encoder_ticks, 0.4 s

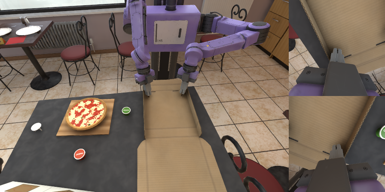R joints 155 -10 9 117 36 -29 -42, 484 -132 885, 22 16 -96, 60 -80 0, 2. L joints 100 37 78 115 -72 -85 75, 471 57 885, 24 -13 -96, -48 -87 0, 2. Torso joints 675. Base. Camera 1059 -121 1455, -69 -4 -72, -3 100 -3
3808,1931,2147,3377,2459,1722,1575,2,3191,2473,2940,3354,1226,1083,2897,2,675,0,0,2048

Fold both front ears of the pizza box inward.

3805,1897,2134,3369,2477,1717,1659,0,3201,2468,2925,3345,1228,1074,2985,0,675,0,0,2048
